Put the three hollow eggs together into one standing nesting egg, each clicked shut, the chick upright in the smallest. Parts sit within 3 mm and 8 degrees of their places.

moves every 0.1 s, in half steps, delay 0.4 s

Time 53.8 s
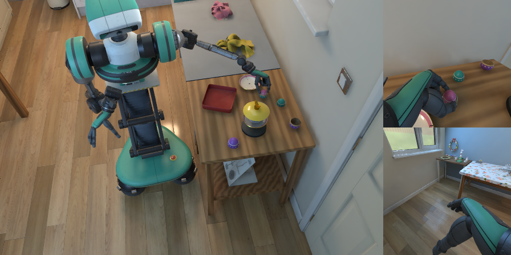C553 R389801468520584450408500462096t515488623i521606624m504606625r487607622l472604602e361821546 L592850581510578438401504488019t518478624i515431626m507456568r490459561l478460555e484790631

L592484477494496504500t498507500m499500504r500502503
L594514477496496504500t498503500m499500504r500501503l501501503
L571524483498496502500i500499500l500500502
L543518489498498502500
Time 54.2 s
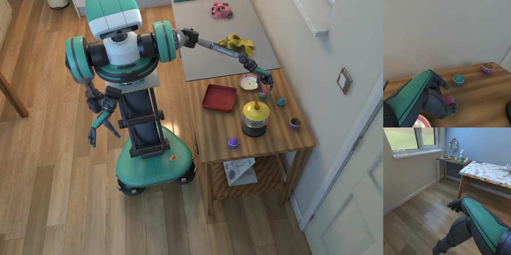C553 R389801468520584450408500462096t515488623i521606624m504606625r487607622l472604602e361821546 L596845580510578438401503487028t518483624i515424626m507457570r490459562l478460556e486788631

L518510495r500500501
hold
hold
hold
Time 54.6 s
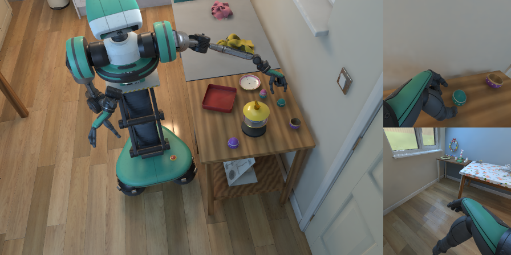C553 R389801468520584450408499462096t515488623i521606624m504606625r487607622l472604602e361821546 L612846576509576436401500485036t516488624i515418626m506457574r490460565l479461559e502790620

L501514488
L502526474
L503536460500498498500
L503540456
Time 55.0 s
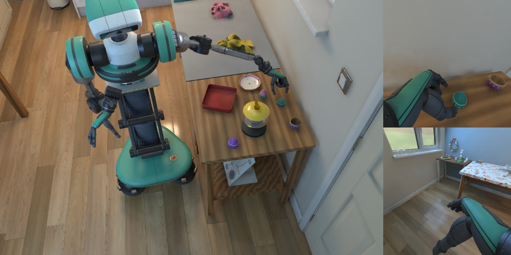C553 R389801468520584450408500462096t515488623i521606624m504606625r487607622l472604602e361821546 L614847575509576435401499485036t515488624i515418626m506457574r490460566l479461559e504791617

L503532464
L504520478
L503510490
hold
